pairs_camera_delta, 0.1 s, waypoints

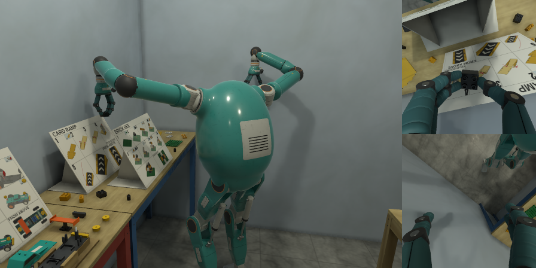R 353 -308 1923, -2 97 25, -85 11 -51, 126, tips 0 -75 146, 12 74 147, -12 74 147. L -481 -110 1422, -1 97 25, -48 22 -85, 26, tips 0 23 145, 12 -20 146, -12 -20 146. Base. Camera 568, 2 -97 -26

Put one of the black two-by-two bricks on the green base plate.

R: position x=+1 y=+0 z=-1 rotation rx=+0.5 ry=+0.1 rz=-0.5 | L: position x=+1 y=+0 z=-1 rotation rx=+0.4 ry=+0.0 rz=+0.6 grip=-15 thumb thumb_x=+0 thumb_y=-18 thumb_z=-7 index index_x=+0 index_y=+14 index_z=-5 middle middle_x=+0 middle_y=+14 middle_z=-5 | base forward=+26 left=-29 turn_left=-8.0
